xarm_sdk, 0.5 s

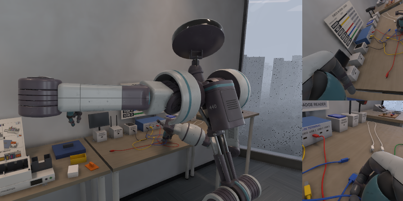R 601 -200 808, 45 13 -89, 29 -96 1, 0, tips 25 46 133, 28 64 135, 9 55 83. L 599 486 1086, 15 -10 -98, -60 78 -17, 9, tips 21 -37 153, 23 -79 155, 9 -54 93. Base. Camera -573 737 1425, 81 -55 -18, -56 -83 0
right.set_servo_cartesian([600.7, -200.0, 808.1, 179.2, -27.6, 17.3])
right.set_gripper_position(0)
right.move_thumb(24.7, 46.0, 133.1)
right.move_index(28.0, 64.4, 135.5)
right.move_middle(8.9, 55.1, 83.0)
left.set_servo_cartesian([598.7, 485.6, 1085.7, -170.1, 3.2, -141.9])
left.set_gripper_position(64)
left.move_thumb(21.3, -37.1, 153.2)
left.move_index(23.3, -78.9, 154.8)
left.move_middle(8.8, -54.2, 92.8)
base.move(0.0, 0.0, 0.0)

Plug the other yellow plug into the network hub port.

right.set_servo_cartesian([602.4, -156.9, 873.0, 179.1, -27.7, 19.5])
right.move_thumb(24.7, 50.0, 132.1)
right.move_index(28.9, 62.2, 134.0)
right.move_middle(8.9, 55.1, 84.0)
left.set_servo_cartesian([598.6, 485.5, 1085.9, -170.1, 3.2, -141.9])
left.set_gripper_position(66)
left.move_thumb(21.8, -36.6, 153.0)
left.move_index(23.1, -78.8, 154.8)
left.move_middle(8.7, -54.3, 93.5)
base.move(0.2, 0.0, 0.0)
